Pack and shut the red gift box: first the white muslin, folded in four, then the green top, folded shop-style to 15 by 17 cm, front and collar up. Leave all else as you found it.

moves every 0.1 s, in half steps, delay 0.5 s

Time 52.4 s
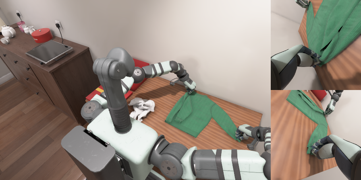C543 R613715370499600504474496596000t514540601i519548606m504546605r490540603e583632298 L568713459503596526417487555000t512461604i520453607m504463605r489462602e485648434

L502500498
L499500496
hold
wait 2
L500498498t504474486i496520491m501505496r500499500
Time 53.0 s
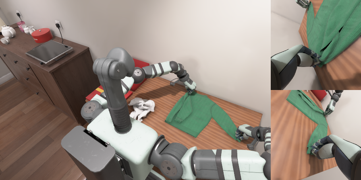C543 R613715370499600504474496596000t514540601i519548606m504546605r490540603e583632298 L568713459503597525417488555000t512461604i520453607m504463605r489462602e486648434

L500496498t502490494i497507497m500496499r500494500
L501496496t501508500i498497499m500489501r500487500
L501496496500498500500t502513500i499491499m500486501r499485500
L501498496t501519501i499491499m500486502r500489500
L499498496t500515501i499495499m500490501
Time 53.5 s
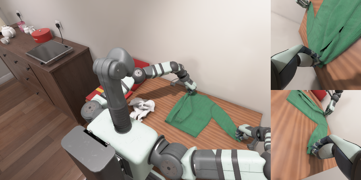C543 R613715370499600504474496596000t514540601i519548606m504546605r490540603e583632298 L569713459503597525417488555000t512461604i520453607m504463605r489462602e486648433

Lt499507501i499499499
Lt500501501i500502500
hold
Lt500498500
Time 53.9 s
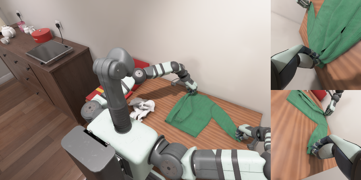C543 R613715370499600504474496596000t514540601i519548606m504546605r490540603e583632298 L570713458503597525417488554000t513464603i518450606m503455605r489451602e487649432

L498494498
L498480496
L499464494
L495454493
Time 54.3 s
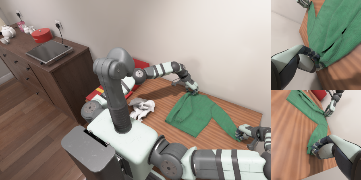C543 R613715370499600504474496596000t514540601i519548606m504546605r490540603e583632298 L570713458503597525417488554019t513477605i517445605m503445606r489446602e487649432

L489452493
L475454497496498499500
L460456501494494499500
L440456508496494499500
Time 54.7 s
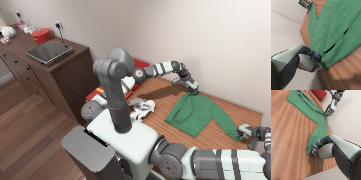C543 R613715370499600504474496596000t514540601i519548606m504546605r490540603e583632298 L570710457503597525417488554018t513476605i518446606m503445606r489446602e487648432

L423456514496494499500
L409458518494494497500
L402462519492494497500e399482545
L401470517492492499500e404490536
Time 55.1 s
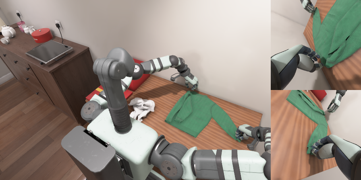C543 R613715370499600504474496596000t514540601i519548606m504546605r490540603e583632298 L567700457503597524416490553018t513476605i518446606m503445606r489446602e484641433

L407476514494492499500e411494528
L411478513494494499500
L413482513494494501500
L415484513494494501500
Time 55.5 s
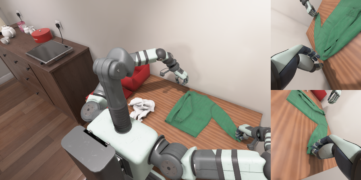C543 R613715370499600504474496596000t514540601i519548606m504546605r490540603e583632298 L550691460504598520413493549018t513476605i518446606m503445606r489446602e466632443

L419486512494494501500
L423488512494494501500
L427490511494494501500
L435492510494496499500
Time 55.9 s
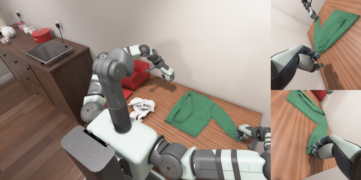C543 R613715370499600504474496596000t514540601i519548606m504546605r490540603e583632298 L530685463504599516411497545018t513476605i518446606m503445606r489446602e444630450

L441494510496496499500
L449498509498496500500e462514499
L458498505498496500500
L474500503
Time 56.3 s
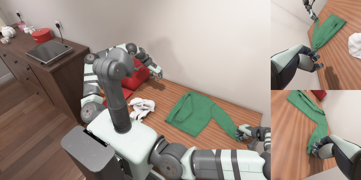C543 R613715370499600504474496596000t514540601i519548606m504546605r490540603e583632298 L513683465503599512409498540018t513476605i518446606m503445606r489446602e427630450

R498502498
hold
hold
hold
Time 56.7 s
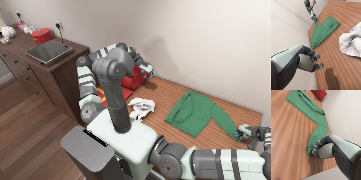C543 R613715370499600504474496596000t514540601i519548606m504546605r490540603e583632298 L501682467504600509407500538018t513476605i518446606m503445606r489446602e416632449

R494494501
R493484505498500498500
R491478507498498498500
R489474509
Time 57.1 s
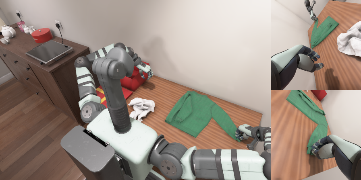C543 R613715370499600504474496596000t514540601i519548606m504546605r490540603e583632298 L499682468504600508407500537018t513476605i518446606m503445606r489446602e413633449

R489472509498498498500
R487470510
R485470510498496498500
R485470512
R484468514498496500500
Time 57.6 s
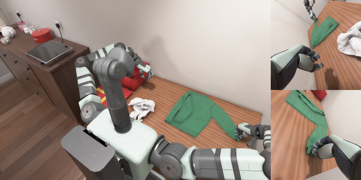C543 R612713371499600502473498596000t514540601i519548606m504546605r490540603e582630298 L499682468503600508407500537018t513476605i518446606m503445606r489446602e413633449

R482468514
R480466515
R478464515
R478462517
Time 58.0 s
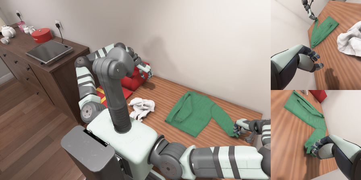C543 R609707373500600501471499596000t514540601i519548606m504546605r490540603e581626299 L499682468504600508407500537018t513476605i518446606m503445606r489446602e413633449

R476462517
R474464519
R472462520
R469462522
